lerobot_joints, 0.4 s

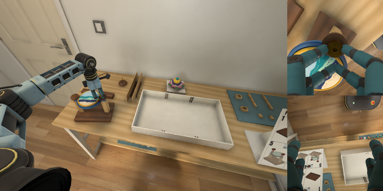R joints -32 83 61 131 -75 115 129, 308 -359 371, 0 0 -100, 0 100 0, 112, tips 19 -66 131, 19 66 131, -19 66 131, -19 -66 131. L joints 55 65 -55 82 -104 91 -118, 494 437 179, 0 0 -100, -65 -76 0, 19, tips 19 17 130, 19 -18 131, -19 -4 126, -19 6 126. Torso joints 779. Base. Head 20 46. Camera 129 28 681, 65 24 -72, 34 -94 0
{"right_j1.pos": -31.5, "right_j2.pos": 83.4, "right_j3.pos": 60.6, "right_j4.pos": 130.8, "right_j5.pos": -74.6, "right_j6.pos": 115.3, "right_j7.pos": 129.3, "right_grip.pos": 100, "right_thumb_x.pos": 18.6, "right_thumb_y.pos": -65.8, "right_thumb_z.pos": 131.2, "right_index_x.pos": 18.6, "right_index_y.pos": 65.7, "right_index_z.pos": 131.2, "right_middle_x.pos": -18.6, "right_middle_y.pos": 65.7, "right_middle_z.pos": 131.2, "right_ring_x.pos": -18.6, "right_ring_y.pos": -65.7, "right_ring_z.pos": 131.2, "left_j1.pos": 55.1, "left_j2.pos": 65.4, "left_j3.pos": -55.1, "left_j4.pos": 82.4, "left_j5.pos": -104.2, "left_j6.pos": 90.8, "left_j7.pos": -117.9, "left_grip.pos": 17, "left_thumb_x.pos": 18.9, "left_thumb_y.pos": 17.3, "left_thumb_z.pos": 130.2, "left_index_x.pos": 18.6, "left_index_y.pos": -18.1, "left_index_z.pos": 130.8, "left_middle_x.pos": -18.6, "left_middle_y.pos": -4.4, "left_middle_z.pos": 126.0, "left_ring_x.pos": -18.6, "left_ring_y.pos": 5.8, "left_ring_z.pos": 126.3, "t1.pos": 779.4, "forward.pos": 0.0, "left.pos": 0.0, "turn_left.pos": 0.0, "pan.pos": 20.0, "tilt.pos": 45.7}

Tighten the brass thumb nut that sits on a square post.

{"right_j1.pos": -31.5, "right_j2.pos": 83.3, "right_j3.pos": 60.6, "right_j4.pos": 130.8, "right_j5.pos": -74.6, "right_j6.pos": 115.4, "right_j7.pos": 129.3, "right_grip.pos": 100, "right_thumb_x.pos": 18.6, "right_thumb_y.pos": -65.8, "right_thumb_z.pos": 131.2, "right_index_x.pos": 18.6, "right_index_y.pos": 65.7, "right_index_z.pos": 131.2, "right_middle_x.pos": -18.6, "right_middle_y.pos": 65.7, "right_middle_z.pos": 131.2, "right_ring_x.pos": -18.6, "right_ring_y.pos": -65.7, "right_ring_z.pos": 131.2, "left_j1.pos": 55.5, "left_j2.pos": 65.4, "left_j3.pos": -55.4, "left_j4.pos": 82.1, "left_j5.pos": -104.1, "left_j6.pos": 90.8, "left_j7.pos": -125.4, "left_grip.pos": 4, "left_thumb_x.pos": 18.3, "left_thumb_y.pos": -5.7, "left_thumb_z.pos": 120.0, "left_index_x.pos": 20.6, "left_index_y.pos": 18.7, "left_index_z.pos": 109.8, "left_middle_x.pos": -18.6, "left_middle_y.pos": 15.6, "left_middle_z.pos": 113.5, "left_ring_x.pos": -18.6, "left_ring_y.pos": -14.7, "left_ring_z.pos": 112.9, "t1.pos": 779.5, "forward.pos": 0.0, "left.pos": -0.1, "turn_left.pos": 0.0, "pan.pos": 19.9, "tilt.pos": 45.8}
